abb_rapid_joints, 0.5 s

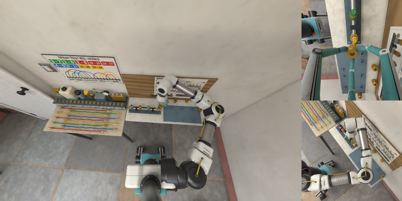R joints 94 36 -78 97 -89 101 -83, 520 -83 141, 0 1 -100, 81 -58 -1, 27, tips 0 -18 199, 18 11 199, -17 11 199. Torso joints 283. Base. Camera 124 -6 981, 47 1 -88, 1 -100 0
MoveAbsJ [94.4,35.9,-78.1,97.1,-89.4,101.2,-83.1], vmax, fine, tool0;
g_MoveTo 26.5;
Set_thumb [0.0,-18.1,198.8];
Set_index [17.5,10.7,199.1];
Set_middle [-17.4,10.6,199.3];
Set_torso [282.7];
Set_base [0.0,0.0,0.0];

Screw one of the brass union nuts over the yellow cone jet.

MoveAbsJ [94.2,32.3,-78.6,93.5,-90.4,100.6,-94.9], vmax, fine, tool0;
g_MoveTo 11.5;
Set_thumb [0.0,-7.7,195.5];
Set_index [4.2,2.5,194.2];
Set_middle [-4.1,2.5,194.5];
